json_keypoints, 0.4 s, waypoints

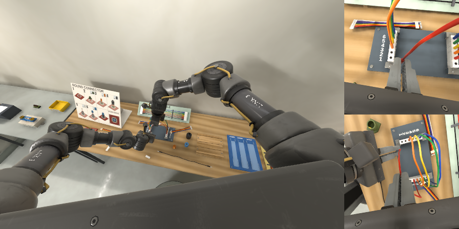R 524 41 201, 7 20 -98, 94 -33 0, 2. L 530 95 71, 63 -16 -76, -40 -91 -14, 5. Base. Camera 123 -10 830, 59 -8 -80, -14 -99 0
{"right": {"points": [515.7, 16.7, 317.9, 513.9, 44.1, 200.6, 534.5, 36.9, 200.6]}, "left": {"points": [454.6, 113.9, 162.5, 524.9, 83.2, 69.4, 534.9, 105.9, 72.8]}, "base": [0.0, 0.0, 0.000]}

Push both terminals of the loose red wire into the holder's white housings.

{"right": {"points": [535.3, 22.4, 302.7, 534.3, 49.4, 185.4, 553.2, 42.8, 185.4]}, "left": {"points": [474.6, 130.4, 163.9, 543.0, 94.9, 71.4, 551.1, 113.2, 72.6]}, "base": [0.1, 0.0, 0.000]}
